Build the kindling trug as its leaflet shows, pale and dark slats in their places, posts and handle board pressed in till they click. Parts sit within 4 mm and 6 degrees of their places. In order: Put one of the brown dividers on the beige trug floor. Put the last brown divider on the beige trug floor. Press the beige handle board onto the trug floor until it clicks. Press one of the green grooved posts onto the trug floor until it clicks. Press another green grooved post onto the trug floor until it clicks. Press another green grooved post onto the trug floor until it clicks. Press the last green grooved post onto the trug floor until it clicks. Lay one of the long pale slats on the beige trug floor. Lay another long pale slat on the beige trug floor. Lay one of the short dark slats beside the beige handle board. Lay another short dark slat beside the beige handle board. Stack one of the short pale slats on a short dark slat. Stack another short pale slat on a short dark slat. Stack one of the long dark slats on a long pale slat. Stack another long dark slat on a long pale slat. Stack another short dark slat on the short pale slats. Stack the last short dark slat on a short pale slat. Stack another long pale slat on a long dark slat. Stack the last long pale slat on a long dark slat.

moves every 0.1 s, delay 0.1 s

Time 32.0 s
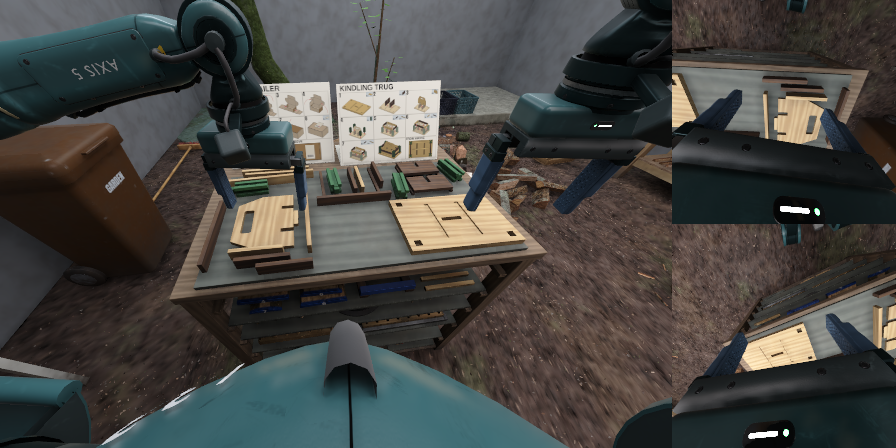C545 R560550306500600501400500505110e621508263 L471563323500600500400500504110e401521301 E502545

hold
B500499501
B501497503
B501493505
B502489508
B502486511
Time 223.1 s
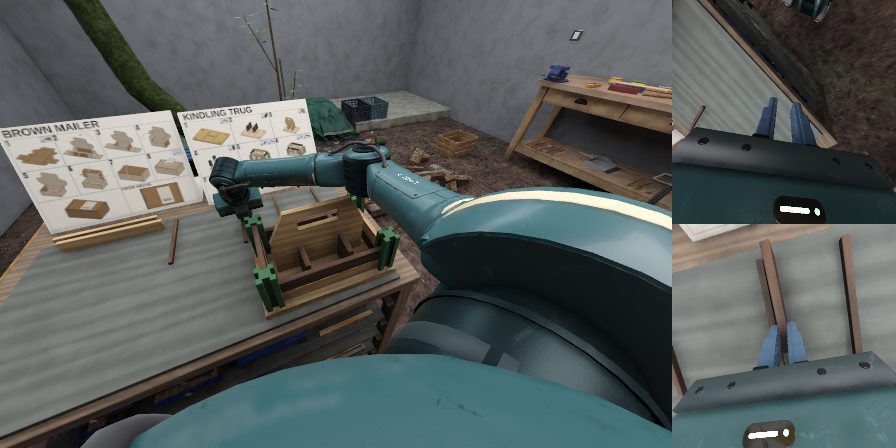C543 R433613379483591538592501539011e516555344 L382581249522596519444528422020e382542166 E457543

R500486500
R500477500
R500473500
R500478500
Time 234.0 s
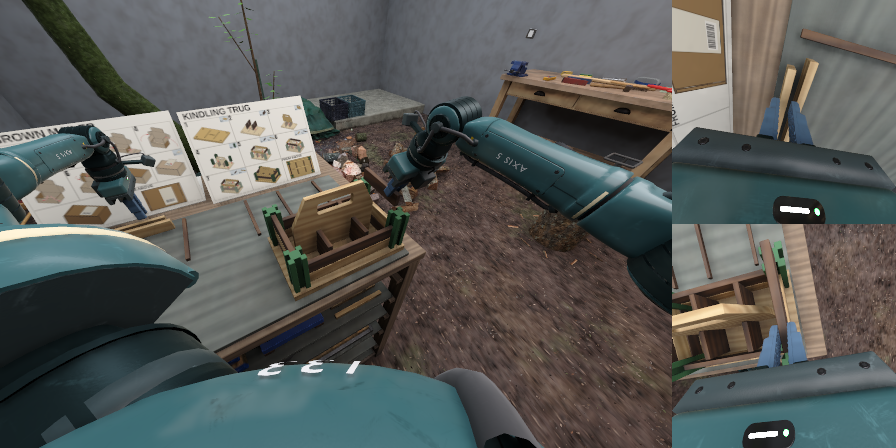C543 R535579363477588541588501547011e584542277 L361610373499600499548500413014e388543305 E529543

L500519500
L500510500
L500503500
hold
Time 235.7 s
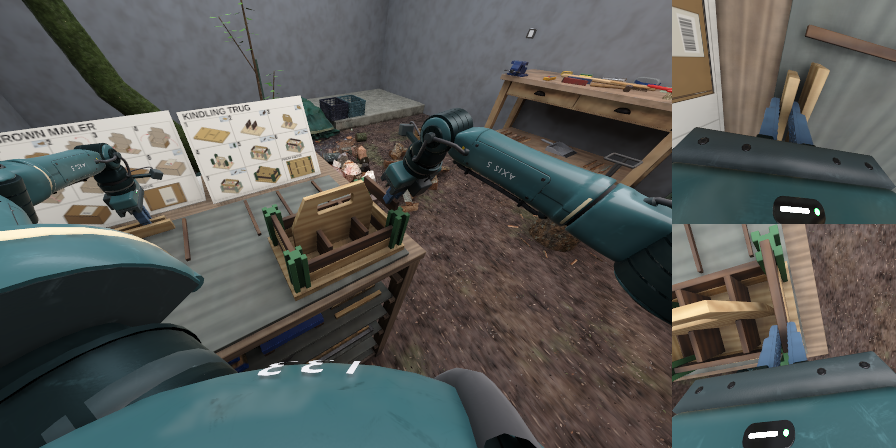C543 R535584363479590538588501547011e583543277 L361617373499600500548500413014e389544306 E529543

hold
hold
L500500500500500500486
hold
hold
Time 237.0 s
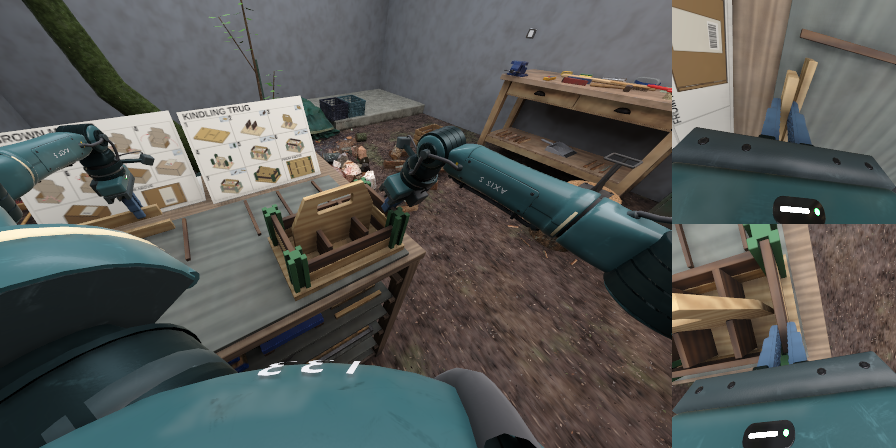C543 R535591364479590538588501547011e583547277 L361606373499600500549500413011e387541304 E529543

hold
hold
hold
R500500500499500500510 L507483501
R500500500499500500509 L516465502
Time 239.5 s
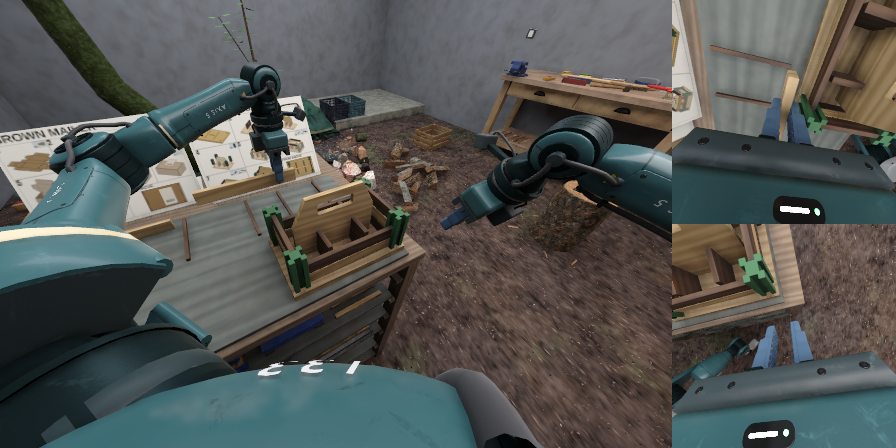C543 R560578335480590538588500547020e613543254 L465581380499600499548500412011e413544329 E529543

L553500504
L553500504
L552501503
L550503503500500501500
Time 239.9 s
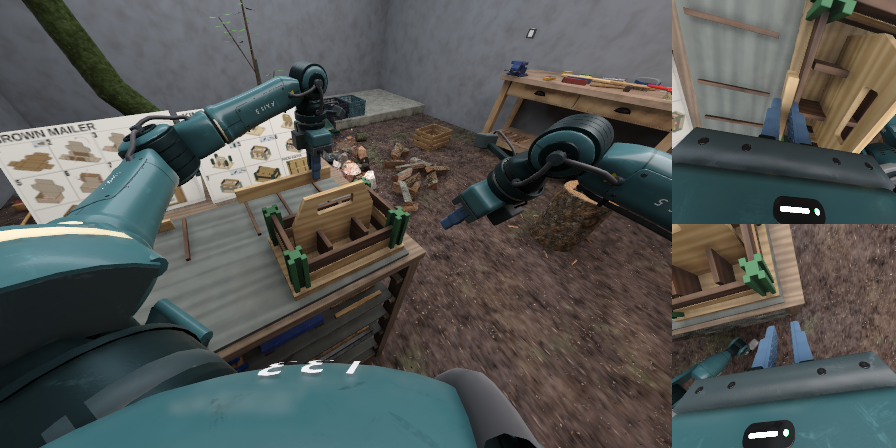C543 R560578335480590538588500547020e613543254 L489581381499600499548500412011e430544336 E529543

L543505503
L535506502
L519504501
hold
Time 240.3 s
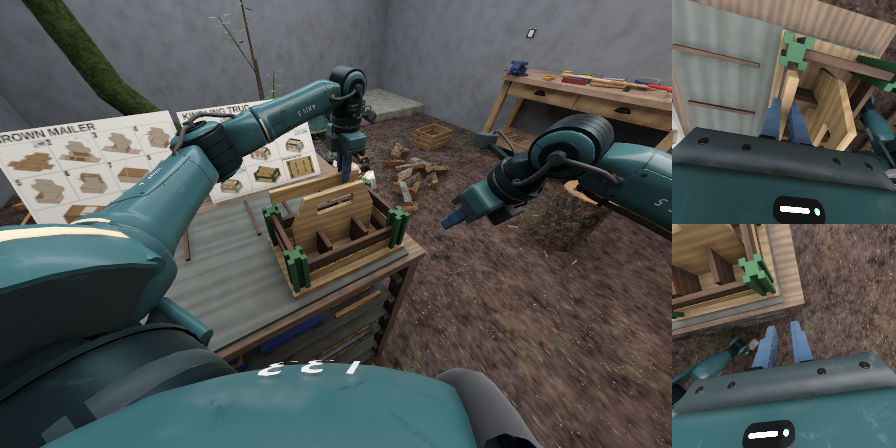C543 R560578335479590538588500547020e613543254 L507583382498600499548500412011e449543340 E529543

hold
L500500500
R500500500
L499502501
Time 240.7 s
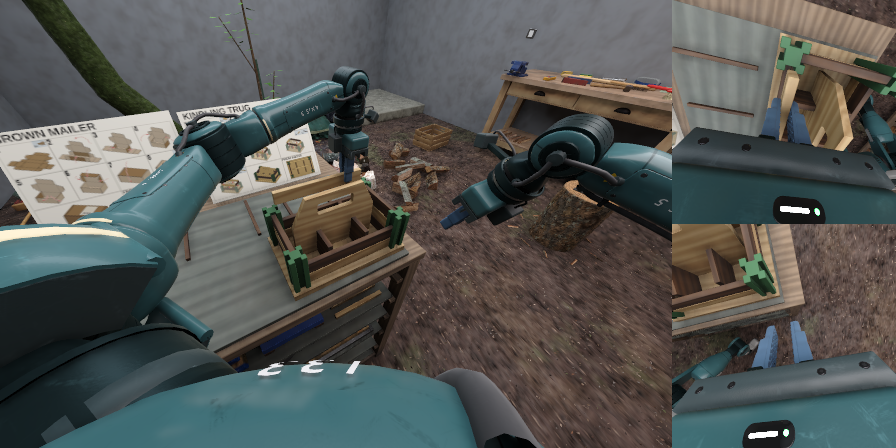C543 R560578335479590538588500547020e613543254 L507583382498600499548500412011e449543340 E529543

L498504501
L498505501
L500504500
L500504500
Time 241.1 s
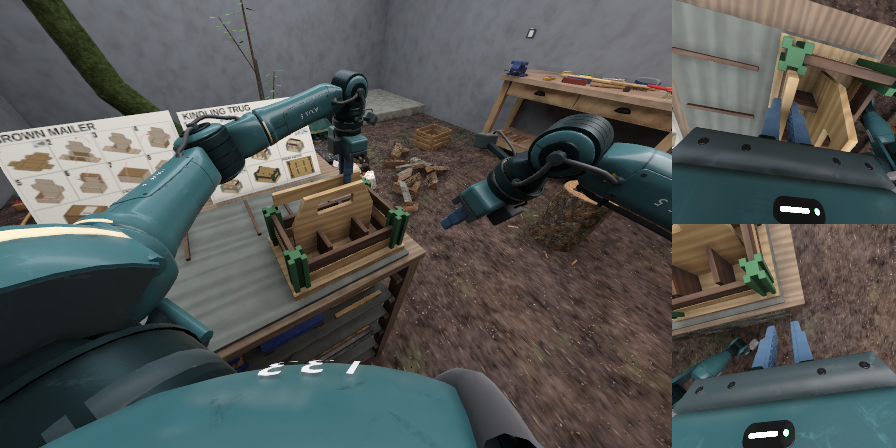C543 R560578335479590538588500547020e613543254 L506585383498600499548500412011e449544339 E529543

L500506500
L501505501
L502503501
L502503500500500499500
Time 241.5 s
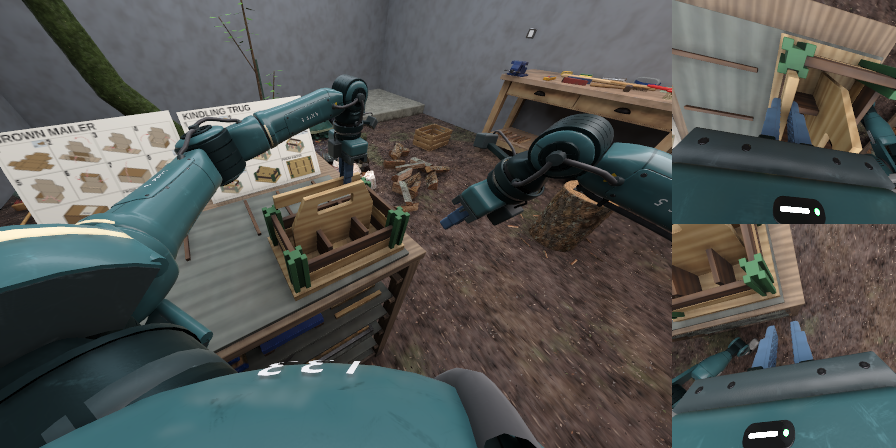C543 R560578335479590538588500547020e613543254 L507587383498600499548500412011e449545339 E529543

L500504500501500498500
L499503500
hold
hold
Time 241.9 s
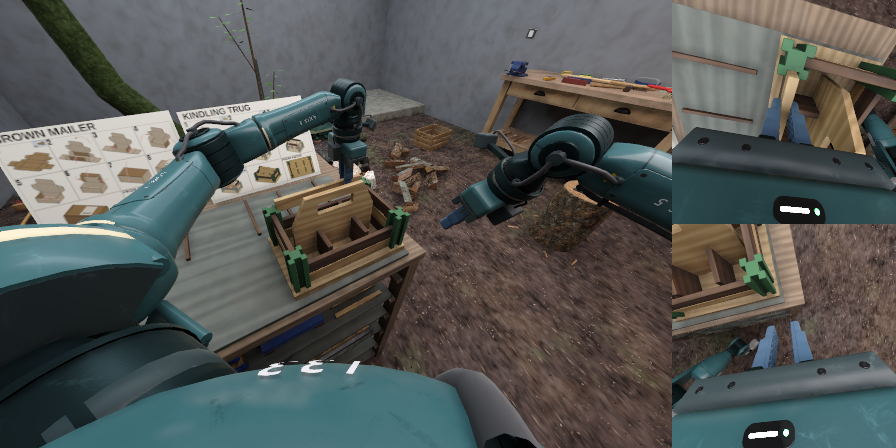C543 R560578335479590538588500547020e613543254 L507588383500600500548500412011e448546339 E529543

hold
L500508500
L501516500500500499500
L501518500
L500515499
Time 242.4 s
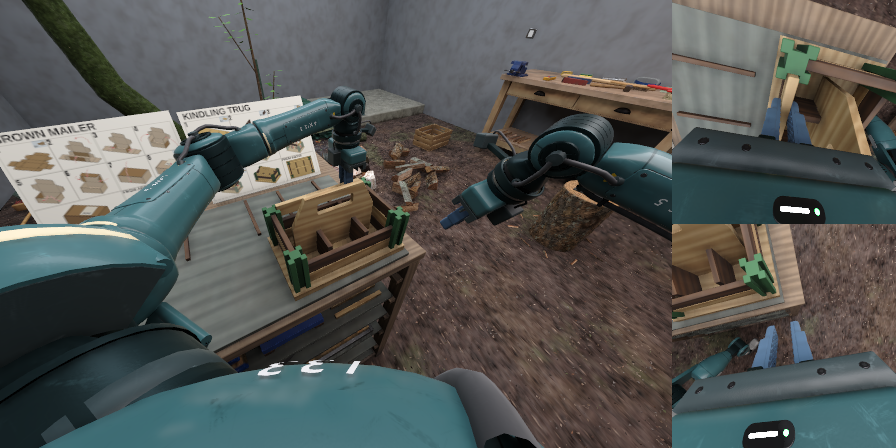C543 R560578335479590538588500547020e613543254 L507593383501600500548500412011e447548339 E529543

L500509499
hold
hold
L500500500501500499500
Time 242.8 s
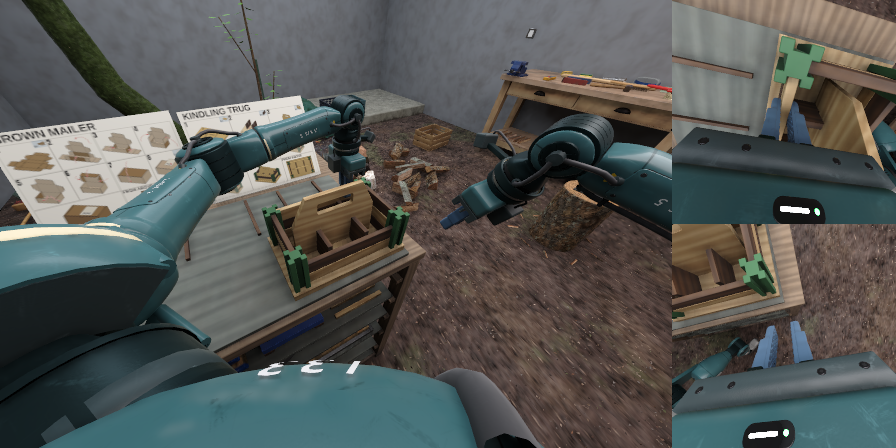C543 R560578335479590538588500547020e613543254 L507596383500600500548500412011e447549339 E529543

hold
hold
L500500501500500499515
hold
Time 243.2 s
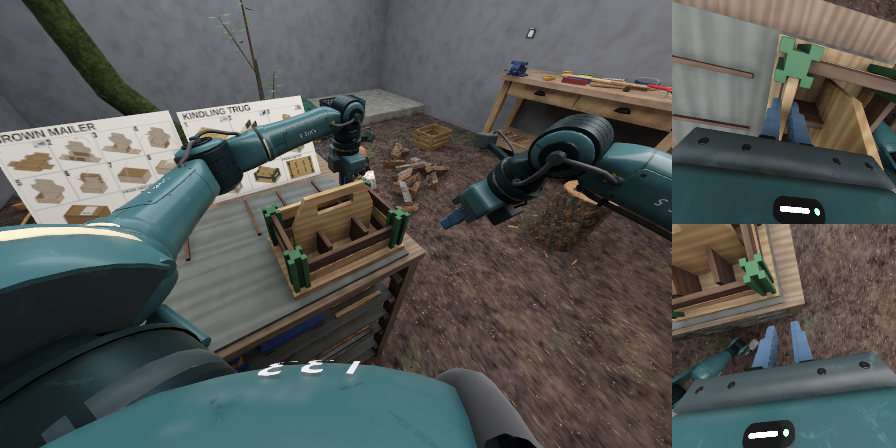C543 R560578335479590538588500547020e613543254 L507596383500600500548500412011e447549339 E529543

hold
hold
L500498500
L500485500
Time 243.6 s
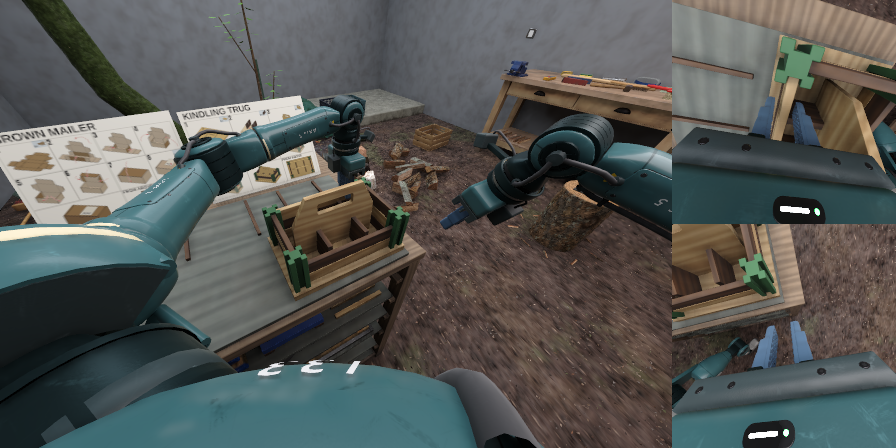C543 R560578335479590538588500547020e613543254 L507596383501600500548500412026e447549339 E529543

L497472499
L480473497
L460482495500500501500
L448493493
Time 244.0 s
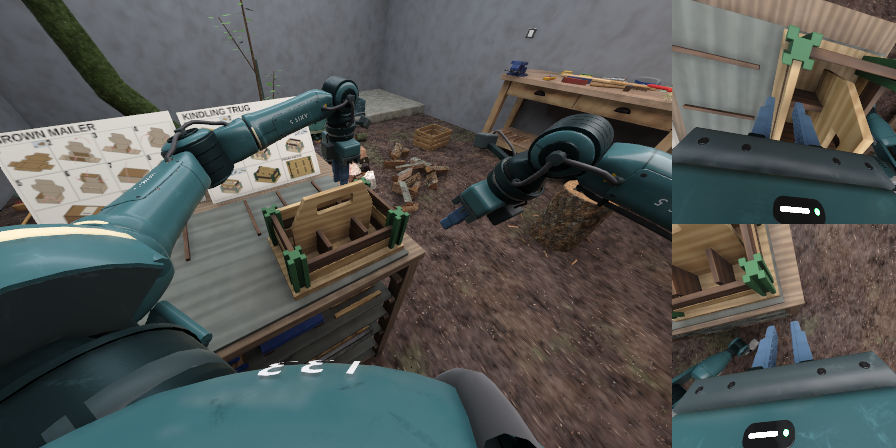C543 R559578335479590538588501547020e613543254 L501586382501600501548500412026e443546339 E529543

L446500492
L445504492
L445505493
L445506493
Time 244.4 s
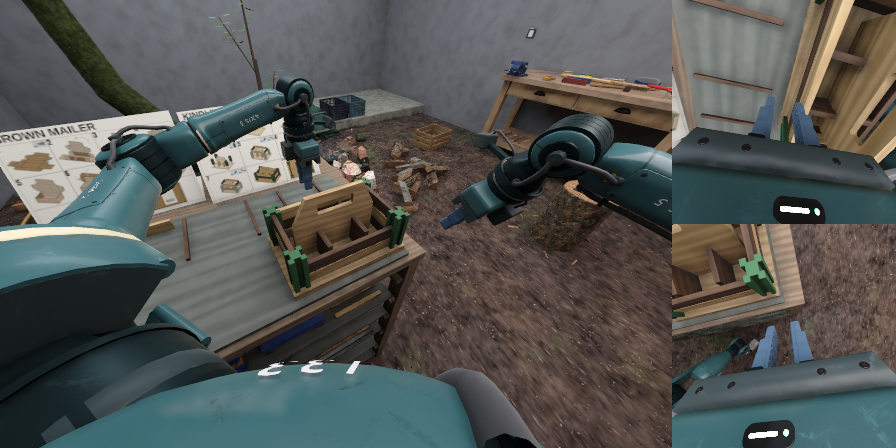C543 R560578335479590538588501547020e613543254 L477586379501600501548500412026e422546333 E529543

L445506492
L446506492
L446505493
L445505493
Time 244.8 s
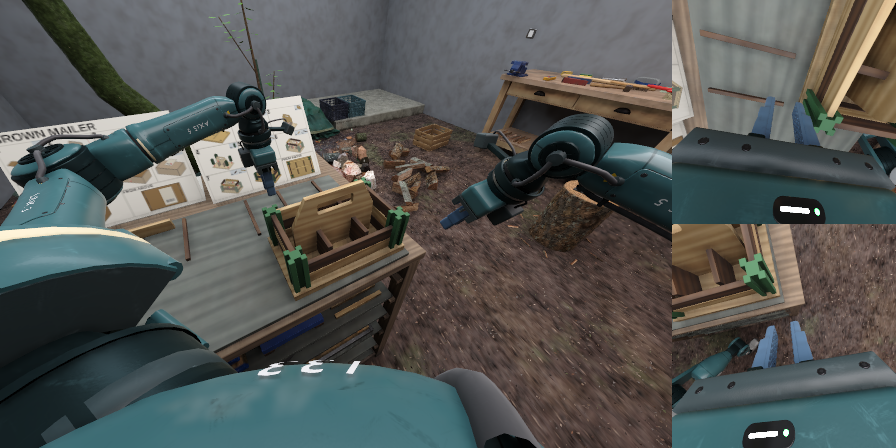C543 R560578335479590538588501547020e613543254 L453589376501600501548500412026e404545323 E529543

L445506493
L445506492
L445506492
L445506493
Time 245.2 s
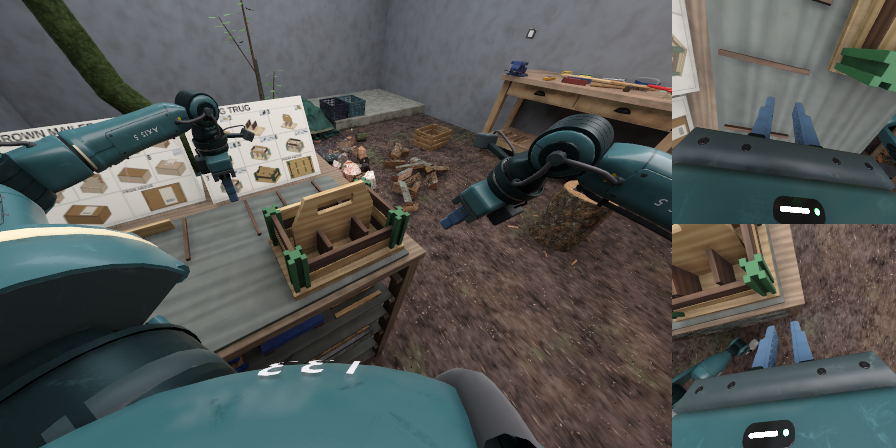C543 R560578335479590538588501547020e613543254 L428591372501600500548500412026e391542310 E529543

L445506493
L445506493499500501500
L445505493
L445506492
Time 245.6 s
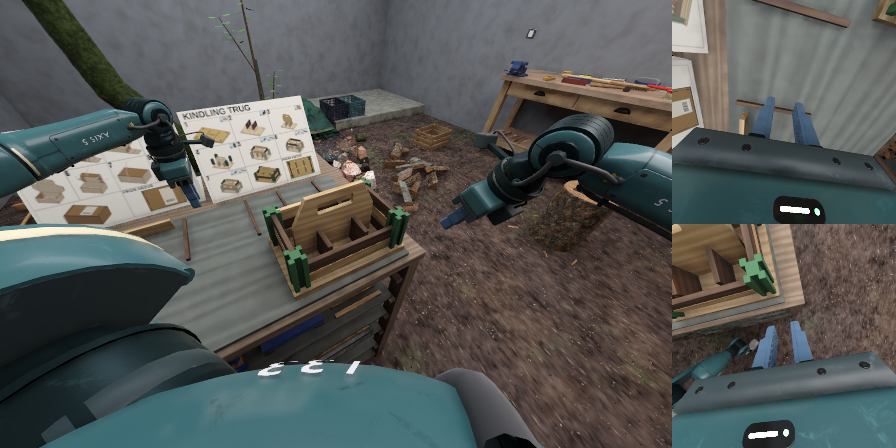C543 R560578335479590538588501547020e613543254 L404593369500600500548500412026e384538299 E529543

L445506492e493496485
L445506493e495499488
L445505493e497498492
L445505493e499498496
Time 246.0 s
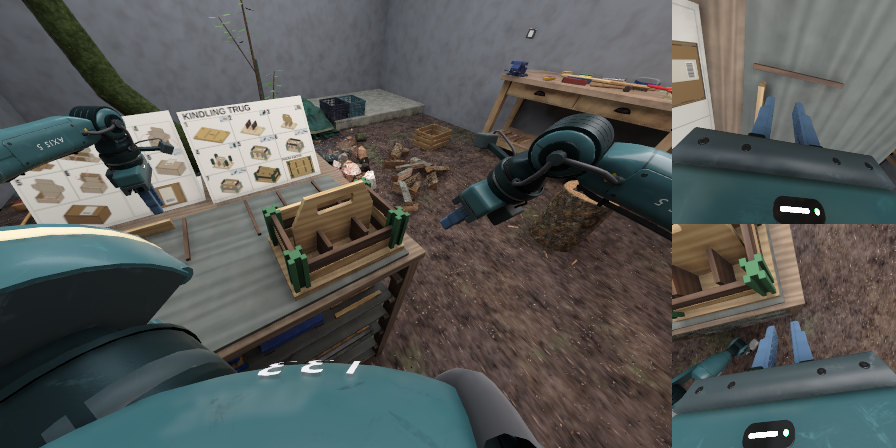C543 R560578335479590538588500547020e613543254 L380596366500600500548499412026e381536292 E529543

L448506493e500502501
L454505494
L463504495
L479502497
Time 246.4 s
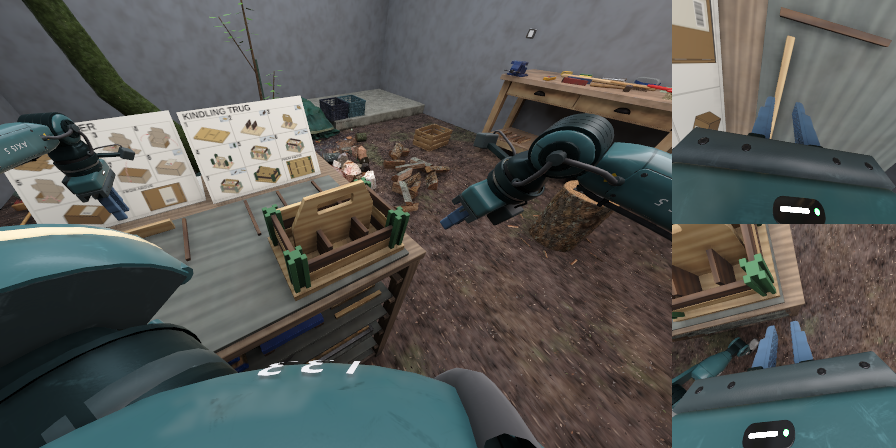C543 R560578335479590538588500547020e613543254 L358598363500600499548499412026e381536292 E529543

hold
L500500500
hold
L500502500
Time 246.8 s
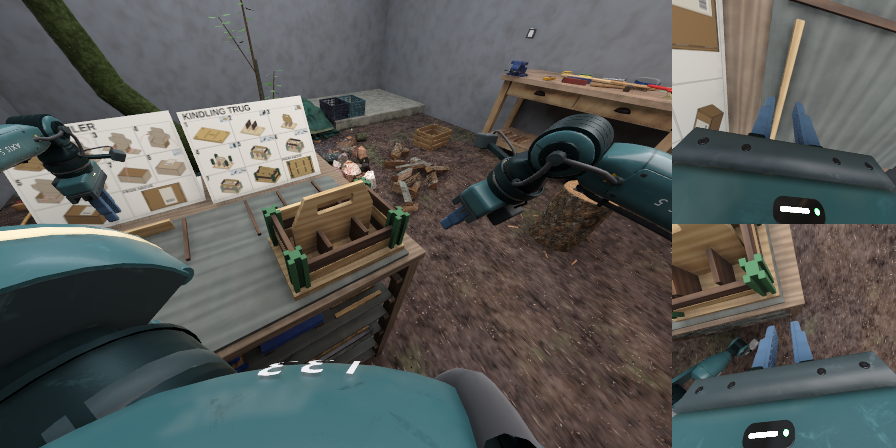C543 R560578335479590538588500547020e613543254 L355598362500600499548499412026e381537293 E529543

L500514500
L500527501
L500532501
L501531500
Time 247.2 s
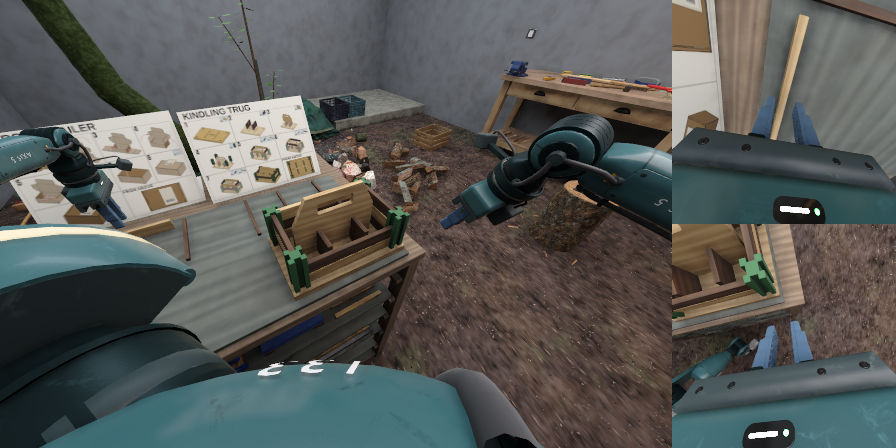C543 R560578335479590538588500547020e613543254 L354606363500600499548499412026e382537295 E529543

L500526499
L500520500500500501500
L500511500
L500504500
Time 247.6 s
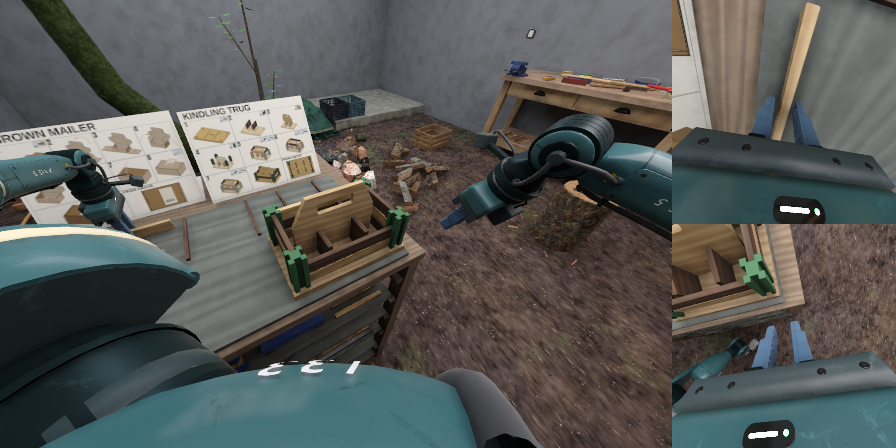C543 R560578335479590538588500547020e613543254 L355616362499600499548500412026e383539297 E529543

hold
hold
L500500500501500500474
hold
hold
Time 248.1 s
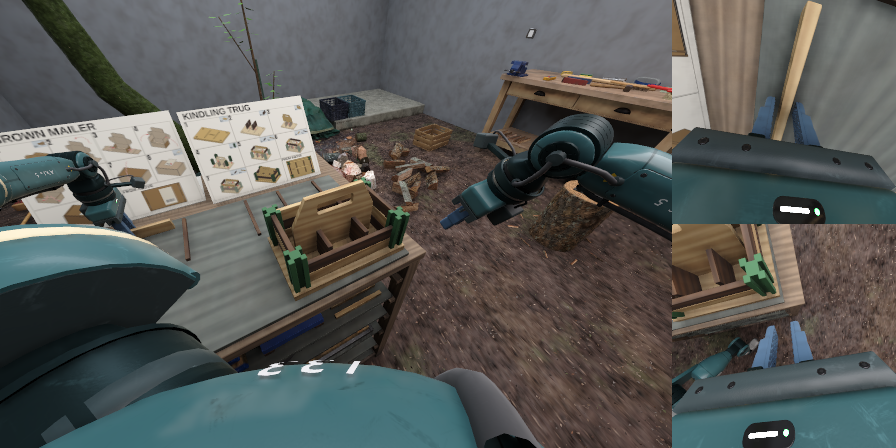C543 R560578335479590538588500547020e613543254 L355617363499600500548500412026e383539297 E529543

hold
hold
hold
L500494500
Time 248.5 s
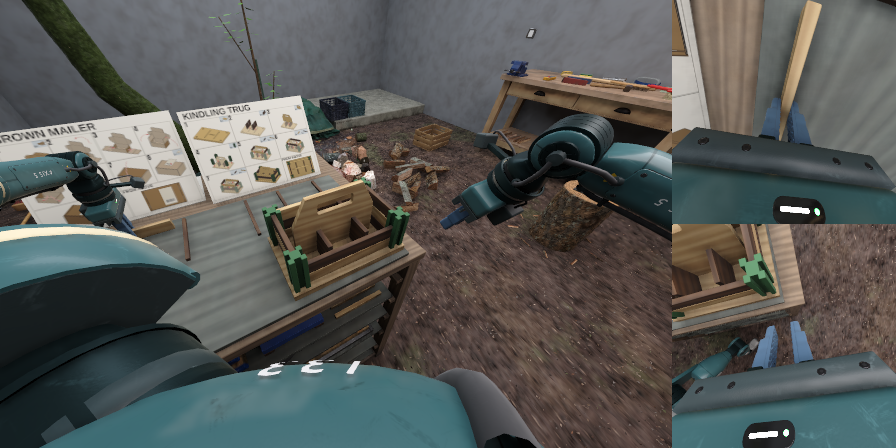C543 R560578335479590538588500547020e613543254 L354617362499600500548501412011e383539297 E529543

L500485500
L500477500
L501473500
L500478500
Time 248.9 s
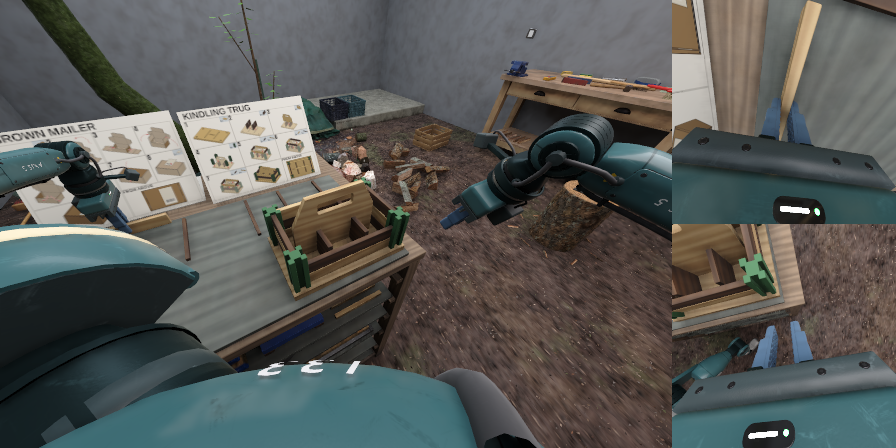C543 R560578335479590538588500547020e613543254 L355610363499600500548501412011e382538295 E529543

L500490500
hold
hold
hold
L506482500
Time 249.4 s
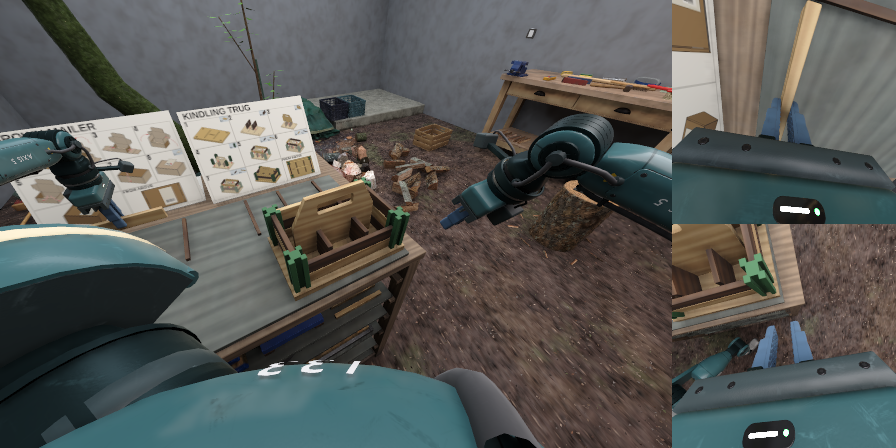C543 R560578335479590538588500547020e613543254 L355605362499600500548500412011e382537294 E529543

L513463499
L517453497e495496487
L520452496499500500500e497498491
L524453496e498497493
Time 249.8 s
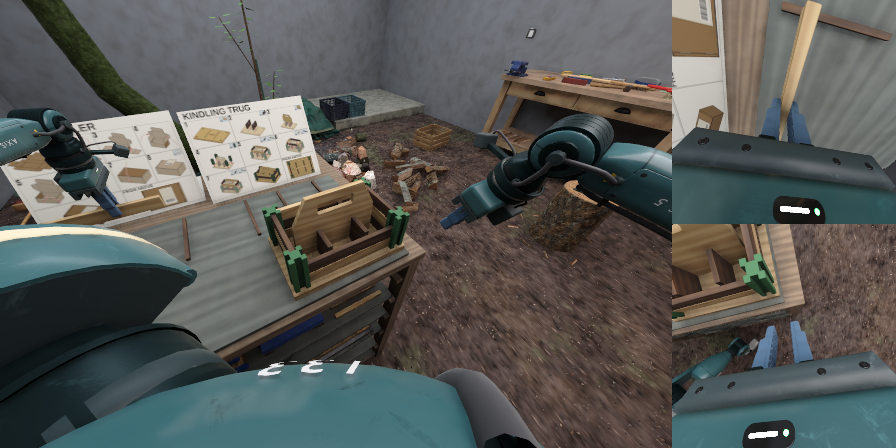C543 R560578335479590538588500547020e613543254 L359592362499600500548501412011e380535290 E529543

L528455496e499497495
L532458496e500498499
L536462495e500501500
L541468494e501498503
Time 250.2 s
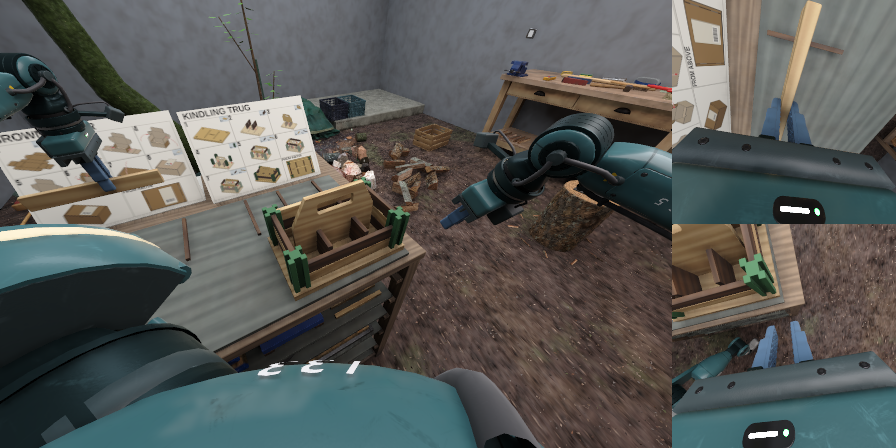C543 R560578335480590538588500547020e613543254 L372572360499600500548500412011e380533288 E529543

L545474494e502491503
L549483493e502489501
L552490493e502487501
L553496493e503487503
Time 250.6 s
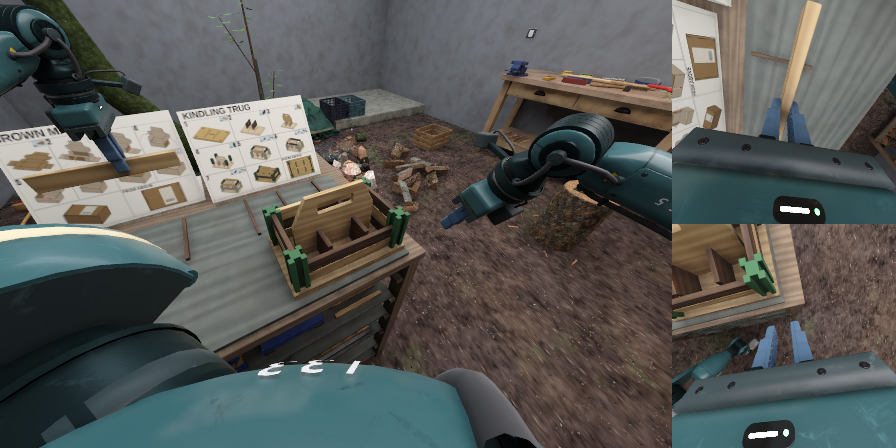C543 R560578335479590538588501547020e613543254 L391560357498600500548501412011e380531288 E529543

L554500493e505488508
L554501493e506491511
L554501493499500499500e507494515
L549501493e508497517
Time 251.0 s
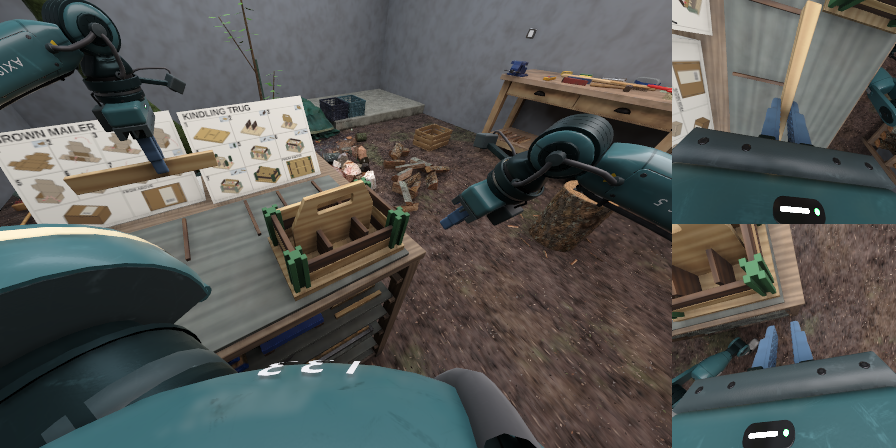C543 R560578335480590538588500547020e613543254 L414559354497600500548501412011e382526291 E529543

L544502494e509498518
L541501495e510492516
L539500495e513475511
L540500495e516465508
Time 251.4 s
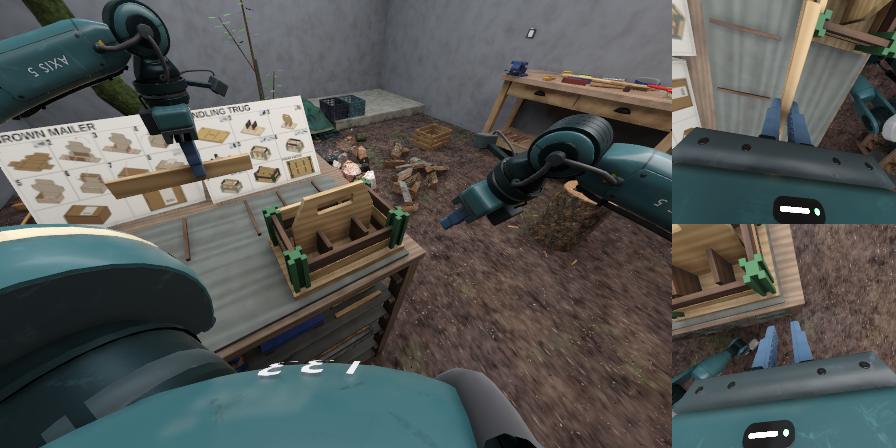C543 R560578335480590538588500547020e613543254 L434560351497600499548501412011e386524298 E529543

L545500495
L550500495
L553500494e533466517
L554500494500499499500e536470518
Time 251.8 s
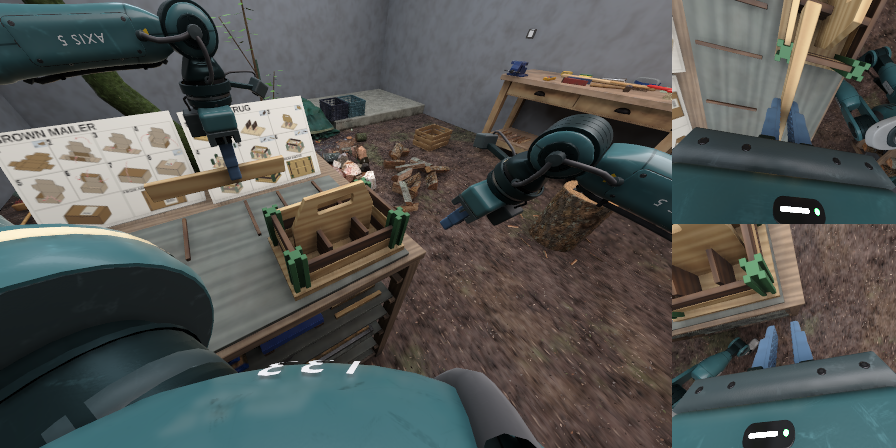C543 R560578335480590538588500547020e613543254 L453560349497600499547501412011e396507303 E529543

L554500494e540471517
L555500494500500499500e543473516
L555502495e545479517
L554505495e543490520
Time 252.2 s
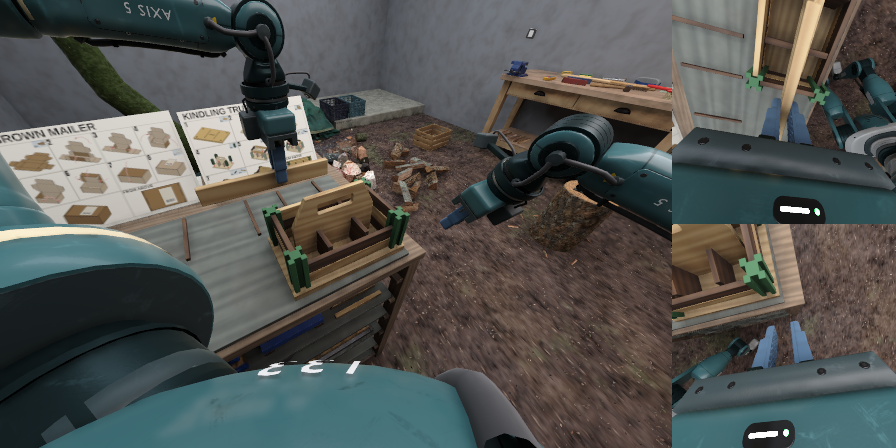C543 R560578335480590538588500547020e613543254 L477560345497600499547501412011e413494310 E529543

L552512495500500500500e539504526
L550518496e537514529
L544526497e534521529
L538534497e532521524
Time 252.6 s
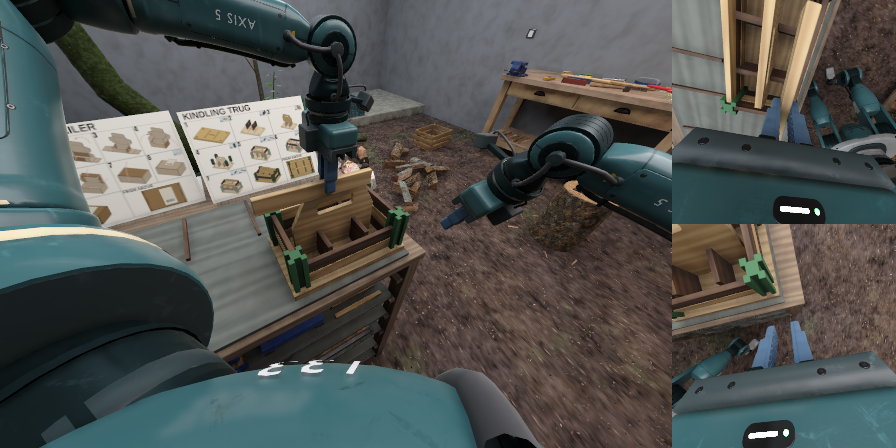C543 R560578335480590538588500547020e613543254 L500565342496600499547501412011e431494321 E529543

L530536498500499499500e529515517
L521535499e523514513
L511523500500500499500e512512509
L504509501
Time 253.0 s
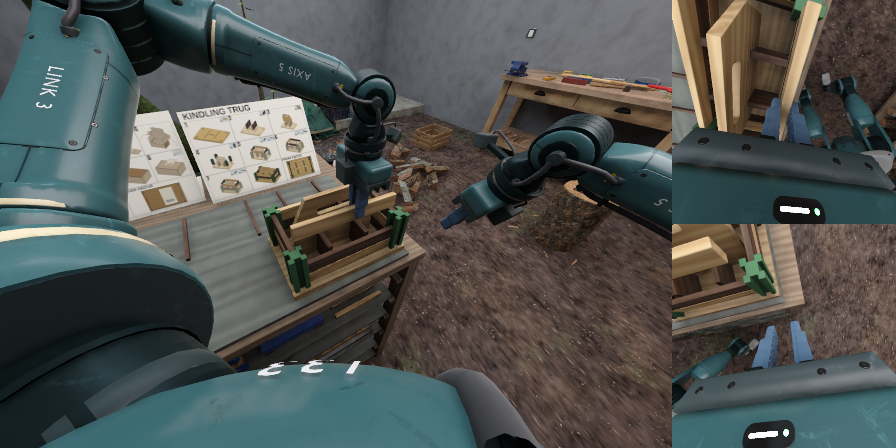C543 R559578335480590538588500547020e613543254 L513580340496600499547501412011e444502329 E529543

hold
hold
L501503500
L503505500e503507504
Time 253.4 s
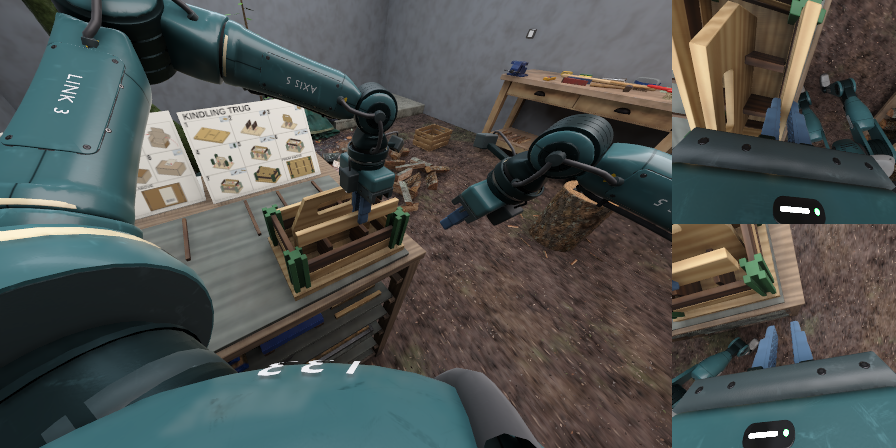C543 R560578335479590538588500547020e613543254 L514582340497600499547500412011e445503330 E529543

L502505500
L500504501
L500504500500500501500
L501505500
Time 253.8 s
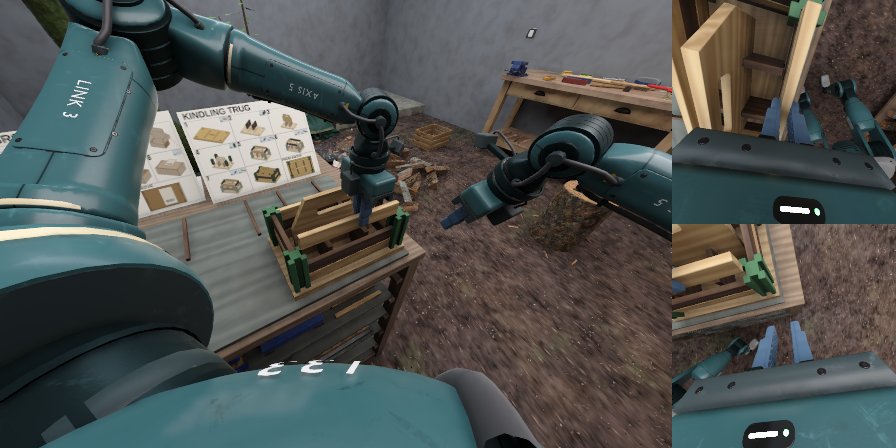C543 R560578335479590538588501547020e613543254 L515585340497600499547500412011e445505331 E529543

L502505501e501508504
L502504501
L501504501501500498500
L500506500501500498500
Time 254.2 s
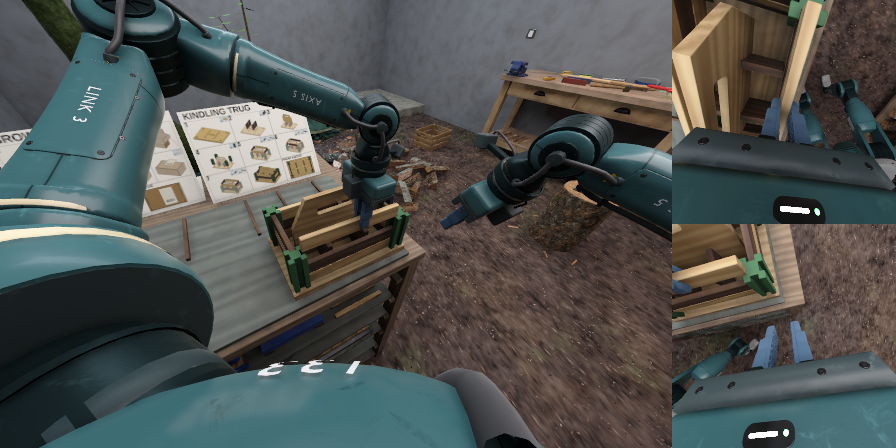C543 R560578335480590538588500547020e613543254 L515586341496600499547501412011e446507332 E529543

hold
hold
L501500500
hold
L501502501
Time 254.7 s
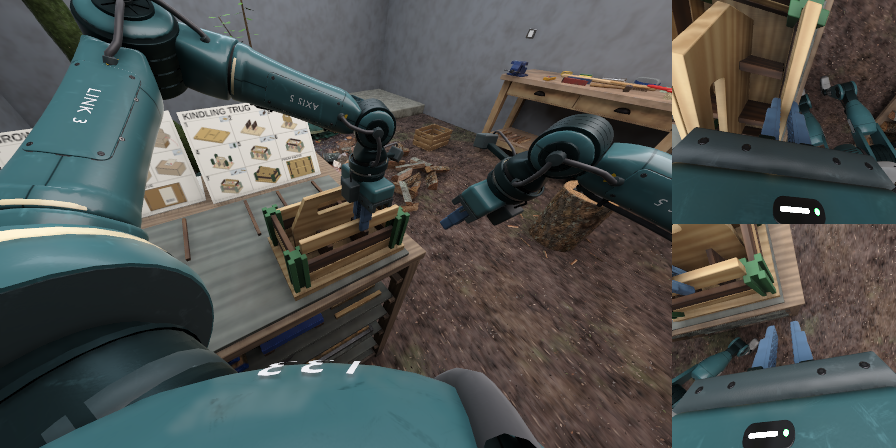C543 R560578335479590538588500547020e613543254 L515588341498600499547500412011e445508332 E529543

L500509501
L500516500
L500517500
L500515500
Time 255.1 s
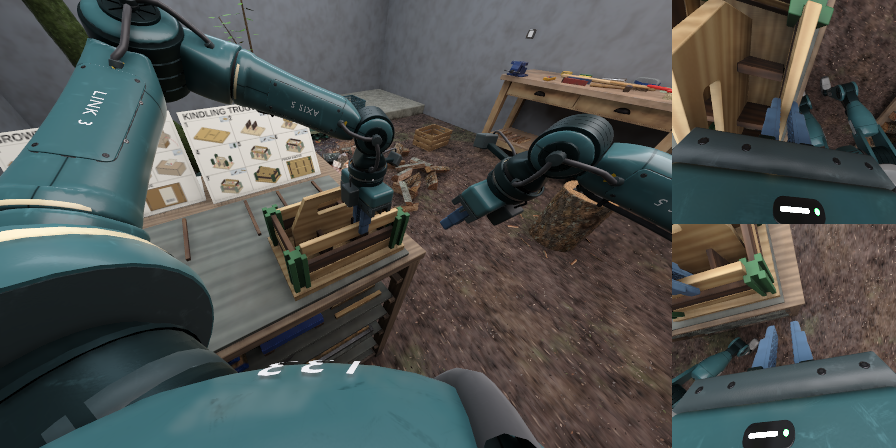C543 R560578335479590538588500547020e613543254 L515593341498600500547500412011e446510333 E529543

L500509500
hold
hold
L500500500500500500510
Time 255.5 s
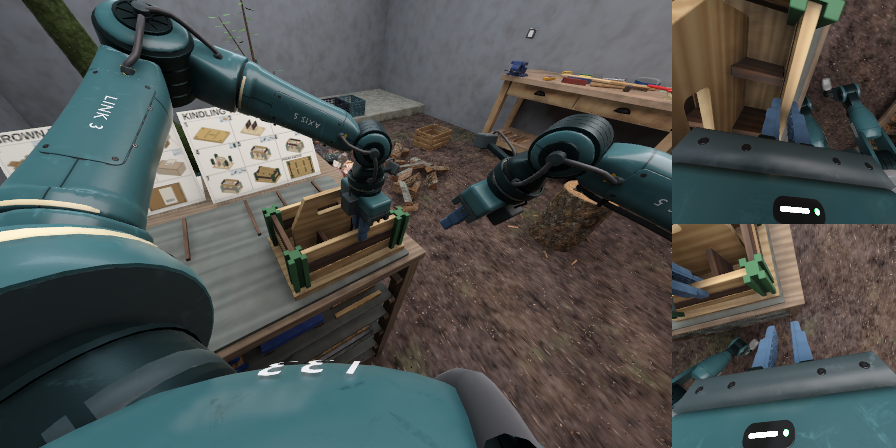C543 R560578335479590538588500547020e613543254 L515596341498600500547500412011e447511333 E529543

L500500500501500500509
hold
hold
L500498500
